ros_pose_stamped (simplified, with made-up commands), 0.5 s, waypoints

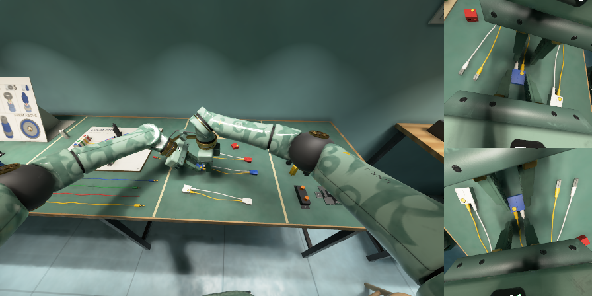R 551 4 42, 0 0 -100, 99 -16 0, 24. L 565 49 33, -11 -70 -70, -99 15 0, 26. Base. Camera 176 -8 508, 71 -7 -70, -10 -99 0
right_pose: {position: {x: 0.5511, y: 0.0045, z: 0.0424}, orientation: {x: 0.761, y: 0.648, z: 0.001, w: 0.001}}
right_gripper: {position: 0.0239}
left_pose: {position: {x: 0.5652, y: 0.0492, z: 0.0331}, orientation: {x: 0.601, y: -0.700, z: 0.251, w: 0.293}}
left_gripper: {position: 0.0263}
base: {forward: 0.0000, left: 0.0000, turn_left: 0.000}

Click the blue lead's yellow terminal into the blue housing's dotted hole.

right_pose: {position: {x: 0.5377, y: -0.0616, z: 0.0821}, orientation: {x: 0.769, y: 0.639, z: 0.003, w: 0.002}}
right_gripper: {position: 0.0262}
left_pose: {position: {x: 0.5654, y: 0.0487, z: 0.0169}, orientation: {x: 0.601, y: -0.700, z: 0.250, w: 0.293}}
left_gripper: {position: 0.0003}
base: {forward: 0.0001, left: 0.0000, turn_left: 0.000}
